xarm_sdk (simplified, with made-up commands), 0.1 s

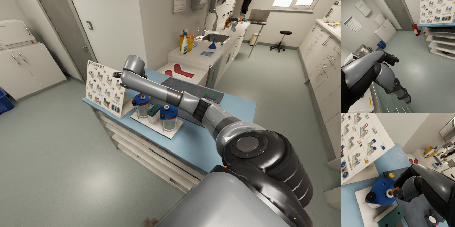R 700 -289 214, 1 -1 -100, 82 -58 1, 5, tips 17 35 123, 24 56 125, 6 56 124, -14 43 56. L 371 481 404, 0 0 -100, -100 0 0, 96, tips 17 13 122, 29 -106 123, 6 -107 125, -18 -107 121. Base. Head -38 45. Camera 114 -50 629, 56 -44 -71, -62 -79 0
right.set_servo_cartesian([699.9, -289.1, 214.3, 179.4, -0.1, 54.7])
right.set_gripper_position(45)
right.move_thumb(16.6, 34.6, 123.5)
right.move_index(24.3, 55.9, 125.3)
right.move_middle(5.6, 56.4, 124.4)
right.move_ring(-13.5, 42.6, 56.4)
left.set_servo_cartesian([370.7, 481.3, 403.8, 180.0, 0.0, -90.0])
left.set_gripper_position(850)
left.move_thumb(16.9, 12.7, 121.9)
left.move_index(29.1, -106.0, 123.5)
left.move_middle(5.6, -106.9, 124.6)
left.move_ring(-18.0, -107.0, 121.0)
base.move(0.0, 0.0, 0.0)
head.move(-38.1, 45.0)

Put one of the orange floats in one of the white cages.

right.set_servo_cartesian([700.0, -289.0, 208.2, 179.4, -0.1, 54.7])
right.set_gripper_position(0)
right.move_thumb(18.6, 45.8, 120.3)
right.move_index(23.3, 48.8, 122.6)
right.move_middle(5.6, 51.7, 121.9)
right.move_ring(-13.4, 42.6, 56.5)
left.set_servo_cartesian([370.8, 481.2, 403.8, 180.0, 0.0, -90.0])
base.move(-0.1, 0.0, 0.0)
head.move(-38.0, 45.0)
